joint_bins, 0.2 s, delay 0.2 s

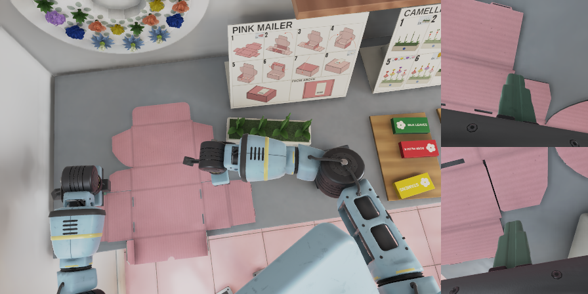R joints 96 16 -90 74 73 -89 -12, 534 -96 49, -5 -13 -99, 95 -31 -1, 0. L joints 84 21 -52 53 46 -93 -87, 641 278 53, 3 11 -99, 94 -33 -1, 0. Torso joints 435. Base. Camera 369 -1 1015, 24 -12 -96, -43 -90 0

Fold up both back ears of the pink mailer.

128 128 128 128 128 128 128 1 129 126 128 124 127 130 127 1 128 128 128 128
